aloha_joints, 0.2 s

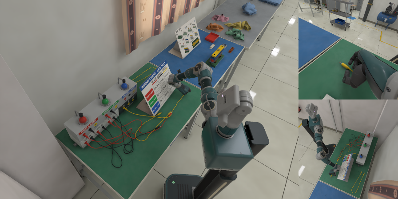R joints 58 92 -113 68 -92 77 11, 93 -712 32, -16 -42 -90, -93 37 -1, 11, tips 17 29 106, 17 65 108, 6 44 74, -10 40 66, -21 39 59. Torso joints 748. Base. Camera 403 467 1249, 0 -65 -76, -100 -5 5
[1.015, 1.603, -1.971, 1.185, -1.606, 1.339, 0.189, 0.11, 0.017, 0.029, 0.106, 0.017, 0.065, 0.108, 0.006, 0.044, 0.074, -0.010, 0.040, 0.066, -0.021, 0.039, 0.059, 0.748, 0.000, 0.000, 0.000]

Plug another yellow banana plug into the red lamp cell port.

[0.983, 1.587, -1.997, 1.165, -1.581, 1.296, 0.186, 0.11, 0.017, 0.029, 0.107, 0.017, 0.066, 0.108, 0.006, 0.044, 0.073, -0.010, 0.040, 0.066, -0.021, 0.039, 0.059, 0.748, 0.000, 0.000, 0.000]
